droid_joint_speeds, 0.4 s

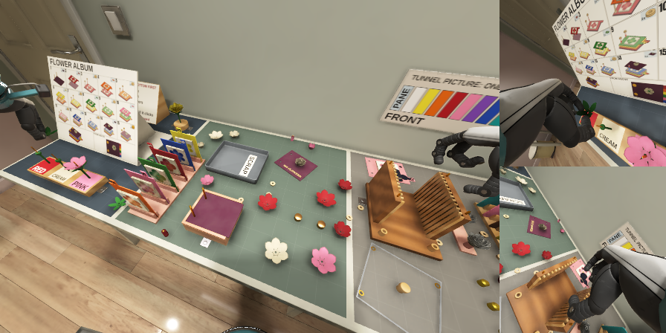R joints 78 75 -42 121 77 -81 30, 499 -329 183, 0 0 -100, 97 22 0, 38, tips 15 11 114, 15 83 115, 6 44 74. L joints 139 85 -118 85 60 -78 50, 487 655 149, -10 7 -99, -63 -78 1, 6, tips 18 -31 106, 18 -60 108, 6 -43 71. Torso joints 195. Base. Head 11 46. Camera 197 15 448, 68 13 -72, 19 -98 0

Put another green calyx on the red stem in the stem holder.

[0.00, 0.00, 0.00, 0.00, 0.00, 0.00, 0.00, 0.61, 0.000, 0.000, 0.000, 0.000, 0.000, 0.000, 0.000, 0.000, 0.000, -0.34, -0.28, 0.00, -0.98, 0.19, 0.38, -0.20, 0.94, 0.000, 0.000, 0.000, 0.000, 0.000, 0.000, 0.000, 0.000, 0.000, 0.000, 0.000, 0.000, 0.000, 0.00, 0.00]
